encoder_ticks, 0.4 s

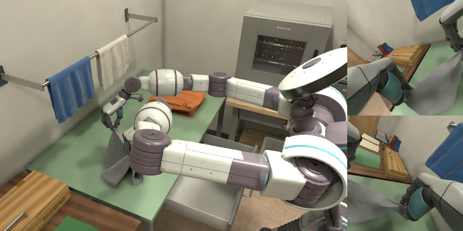R joints 105 23 -78 55 100 -52 -32, 970 -30 1006, 8 10 -99, 54 83 12, 1, tips 22 39 154, 30 61 154, 8 60 154. L joints 124 23 -110 98 63 -101 129, 775 83 1002, 6 10 -99, -57 -81 -12, 1, tips 22 -39 154, 30 -61 154, 6 -61 154. Torso joints 469. Base. Camera 171 953 1938, 34 -75 -57, -91 -42 1
3241,2304,1159,2679,3180,1453,1678,1,22,39,154,30,61,154,8,60,154,3456,2314,794,3160,2762,903,3514,1,22,-39,154,30,-61,154,6,-61,154,469,0,0,2048

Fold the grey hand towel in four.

3199,2396,1167,2778,3188,1484,1668,0,25,72,141,28,41,145,7,51,149,3427,2252,790,3172,2758,870,3590,0,24,-71,141,28,-41,145,7,-51,149,469,0,0,2048
